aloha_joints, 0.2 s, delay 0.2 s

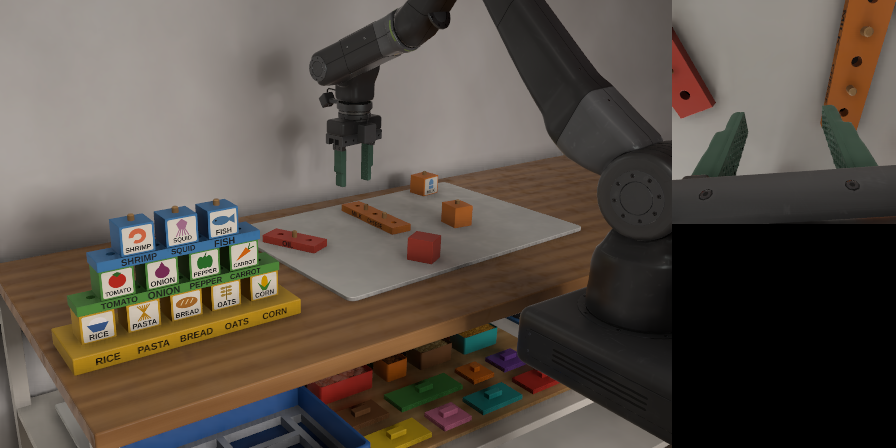R joints -11 55 59 0 66 0, 693 52 125, 0 0 -100, 18 -98 0, 60. Torso joints 531. Base. Camera -518 902 541, 79 -52 -33, -55 -83 1
[-0.185, 0.952, 1.035, 0.000, 1.156, 0.002, 0.55, 0.531, 0.000, 0.000, 0.000]

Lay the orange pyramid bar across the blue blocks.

[-0.061, 1.058, 0.922, -0.001, 1.157, 0.061, 0.55, 0.531, 0.000, 0.000, 0.000]
